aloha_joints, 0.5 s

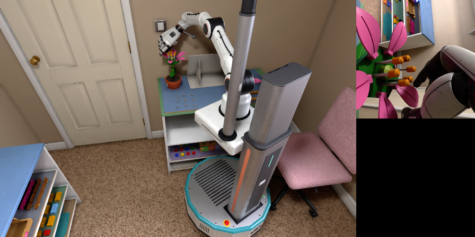R joints 13 56 50 -100 -96 60, 827 10 1034, 51 23 -83, -39 92 2, 31, tips 21 30 177, 21 103 178, 9 62 100, -14 56 89, -30 56 80. Torso joints 576. Base. Camera -574 730 1766, 64 -37 -67, -53 -85 -4
[0.233, 0.974, 0.864, -1.751, -1.673, 1.041, 0.23, 0.021, 0.030, 0.177, 0.021, 0.103, 0.178, 0.009, 0.062, 0.100, -0.014, 0.056, 0.089, -0.030, 0.056, 0.080, 0.576, 0.000, 0.000, 0.000]

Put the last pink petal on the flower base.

[0.287, 0.856, 1.000, -1.682, -1.601, 1.007, 0.18, 0.021, 0.034, 0.176, 0.022, 0.099, 0.178, 0.008, 0.062, 0.105, -0.014, 0.057, 0.093, -0.030, 0.055, 0.084, 0.576, 0.000, 0.000, 0.000]
